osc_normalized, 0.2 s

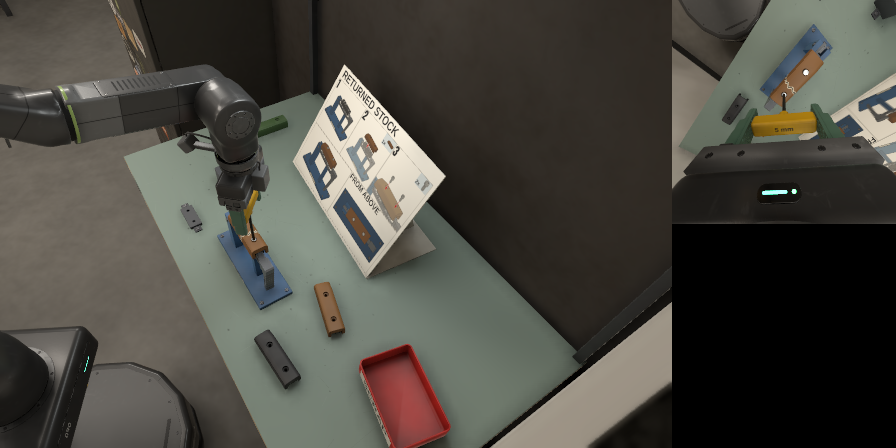R 533 216 229, 0 0 -100, 25 97 0, 75. Base. Camera 640 -331 865, 7 62 -78, 100 -8 2

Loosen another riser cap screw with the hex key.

[-0.001, 0.000, 0.001, 0.001, 0.004, 0.659, -0.19, 0.000, 0.000, 0.000]
